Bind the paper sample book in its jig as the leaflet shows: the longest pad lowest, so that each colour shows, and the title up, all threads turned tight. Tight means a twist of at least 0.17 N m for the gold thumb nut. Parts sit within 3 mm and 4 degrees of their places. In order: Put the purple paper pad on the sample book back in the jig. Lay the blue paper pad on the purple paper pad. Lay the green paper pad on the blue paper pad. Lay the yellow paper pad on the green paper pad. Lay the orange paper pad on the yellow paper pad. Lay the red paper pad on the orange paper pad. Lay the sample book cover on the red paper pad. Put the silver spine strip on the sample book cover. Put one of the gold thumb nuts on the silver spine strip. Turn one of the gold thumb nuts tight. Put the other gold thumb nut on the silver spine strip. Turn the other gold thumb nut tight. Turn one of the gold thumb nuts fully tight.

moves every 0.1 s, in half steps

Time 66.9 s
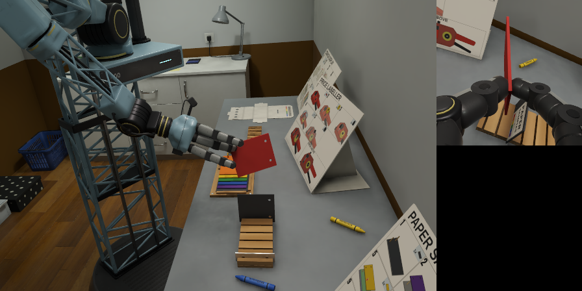C526 R498618487593537501513469406000t500489675i530597676m500509677r470601674e378495459

R489516546468464473500r500497501
R488514545468464473500
R488514545467464474500i500499500r500498501
R489514546467466474500
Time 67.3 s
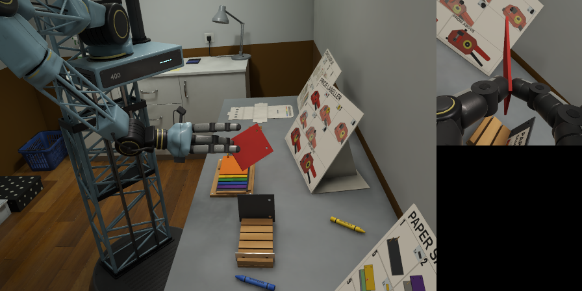C526 R496621497596521518527442423000t500489675i530597676m500509677r470597675e375508455

R492514546467466474500
R492514543467464474500i500498500r500498500
R492514543467464474500
R490514545467464474500
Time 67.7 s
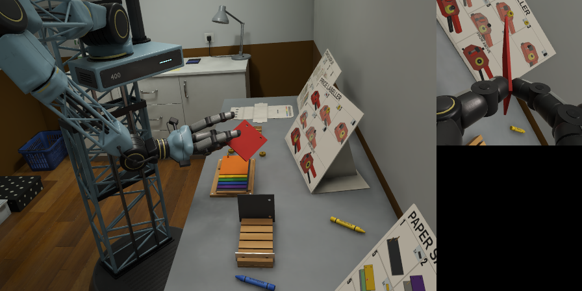C526 R494623507592510538530420448000t500489675i530594676m500509677r470594676e379516453

R489518546467464474500
R491530550467466474500
R491544553467466477500e540546490
R490560555469466478500
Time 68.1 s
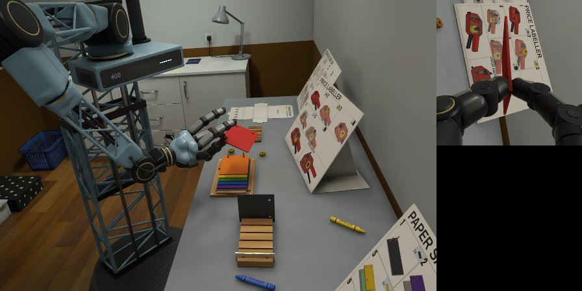C526 R491629519581506558523405478000t500489675i530594676m500509677r470594676e387524450

R488572556469468478500
R490580557472470481500
R490578555476474482500e544568495
R491566537482482487500
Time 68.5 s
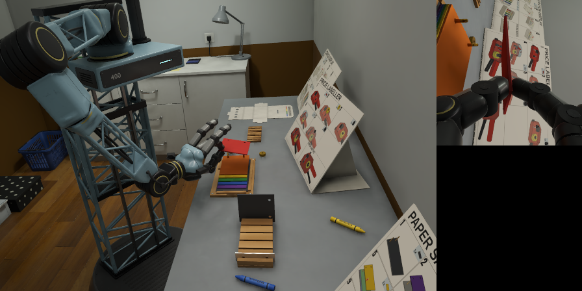C526 R488646531568508573509400502000t500489675i530594676m500509677r470594676e397538449

R494548519491490495500
R499526507496496499500
hold
R500500500499500502500
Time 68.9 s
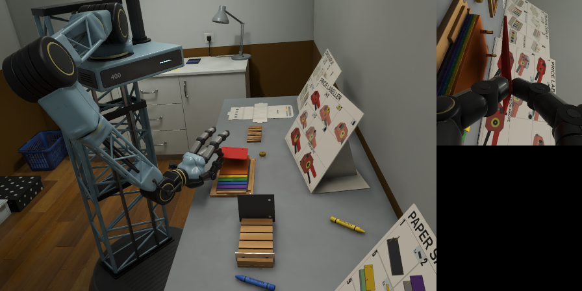C526 R488653534565509575506400507000t500489675i530594676m500509677r470594676e400544449

hold
hold
R503506500
R504512501
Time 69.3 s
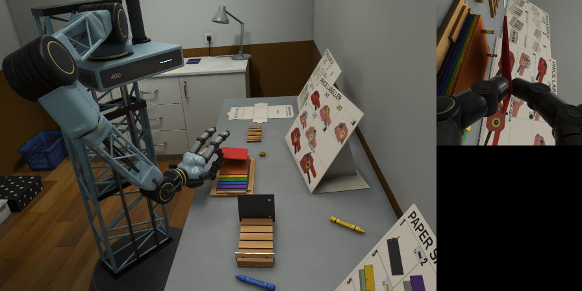C526 R488653534565510575506400507000t500489675i530594676m500509677r470594676e400544449

R504512501
R503510500
R500510500
R499510502
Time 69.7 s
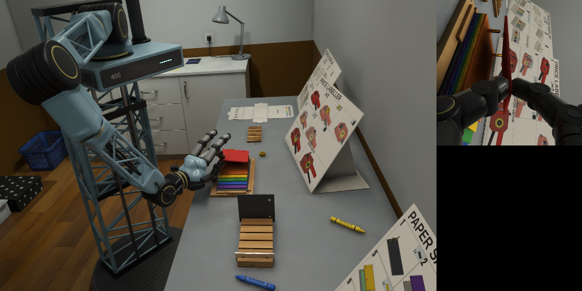C526 R489656534565510575506400507000t500489675i530594676m500509677r470594676e401546449

R500508500497500503500e494504500
R500504500496500505500e496490499
R502502501492500506500
R503502503489500509500
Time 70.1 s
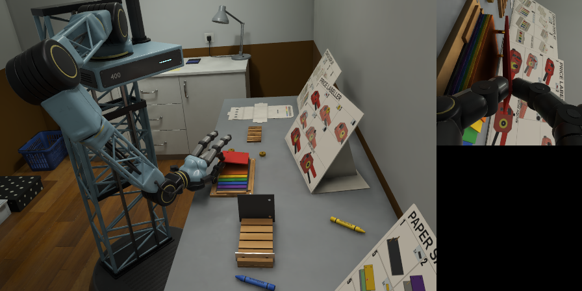C526 R489657534565514575509401510000t500489675i530594676m500509677r470594676e401545449

R502500501492500506500
hold
hold
R500500500
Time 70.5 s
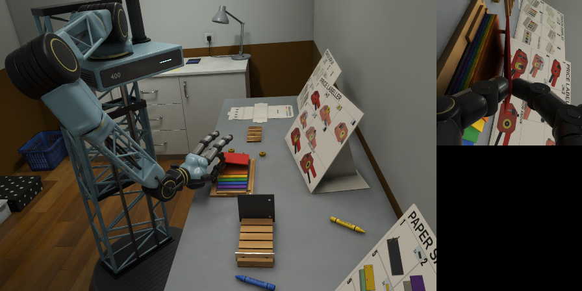C526 R489657534564518574512402514000t500489675i530594676m500509677r470594676e402542449

R500500500499500502500t500517492m500472485
R499498502491500508500t500506498m500490496
R500498503483500514500t500499500m500500501
R502500501479500519500m500501500
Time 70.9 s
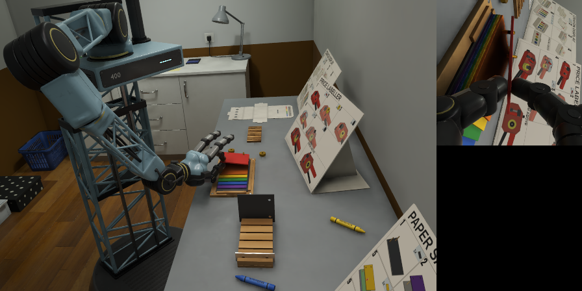C526 R489657534563529572519404522001t500487676i530594676m500511678r470594676e403537449

R501504498476500522500t500500499e513440503
R501506498476500522500t500500499m500500499
R498506496477500520500t500498499i500502499m500502499r500502499
R496504489484500513500t500497499m500504499
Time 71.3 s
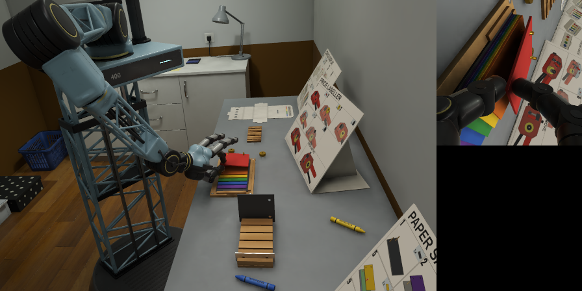C526 R489659533557549566532413537005t500485675i530595676m500513678r470595676e406525450

R496502483t500497499
R494498479
R494500479t500498500
R493504478m500500501
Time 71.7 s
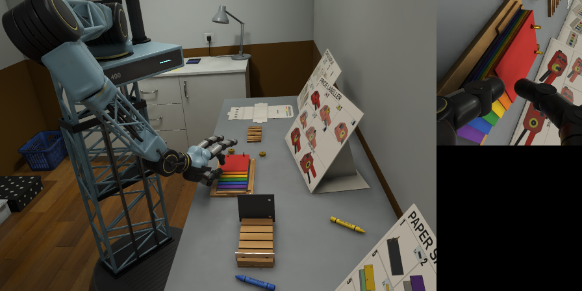C526 R487659529557550565533414538010t500483674i530596675m500516677r470596675e407521450

R494504476t500500501i500507497r500507497
R497492485i500509496r500509496
R498480496t500500501i500513493r500513493
R499482502i500515491r500515491e497484503
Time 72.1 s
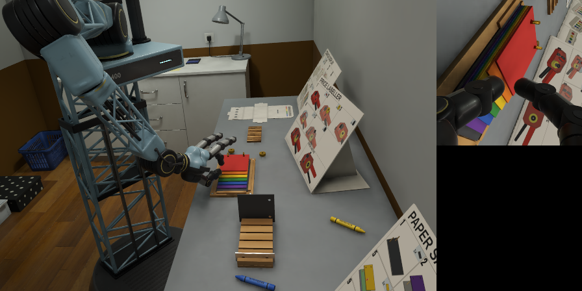C526 R487657526557550565533414538010t500482675i530607670m500516678r470607670e408518451

Rt500499500i500515490m500501500r500515490e494496500
Ri500512491r500513491
Rt500499500i500509493r500509493
R500494500502500501500t500498500i500506495m500502500r500506495
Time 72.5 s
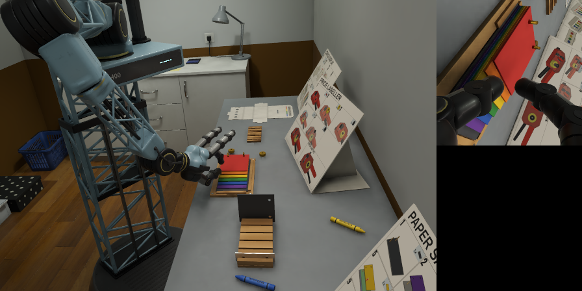C526 R487657526557550565533414538012t500482675i530622659m500517678r470623659e407517451

R500466500502504507500t500494500i500504497m500505500
R502436501504510517500t500491500m500508500e507420519
R506426505508520531500t500489500m500511500
R510432506510528540500t500488500m500512500
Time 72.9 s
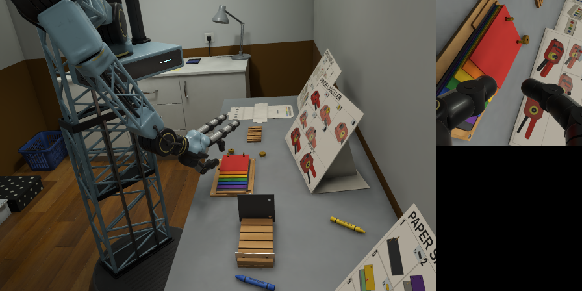C526 R487644527555557561551419529030t500472676i530625657m500526678r470624658e410502455

R515450507512530547500t500488500m500512500
R516466509512532550500t500488500m500512500
R518474510511532549500t500488500m500511500e588416560
R516476509510530546500t500488500m500511500e590422567
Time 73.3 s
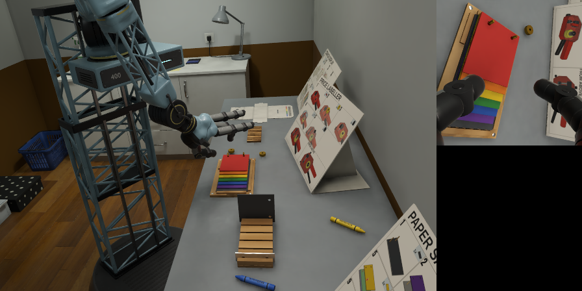C526 R491637529545570555582443506058t500459676i530625657m500540678r470624658e426481466

R513478506512526542500t500488500m500511500e595430574
R516480506511524539500t500487500m500512500e594436578
R516482506508524539500t500487500m500512500e591444581
R513482506508524539500t500487500m500512500e585450585
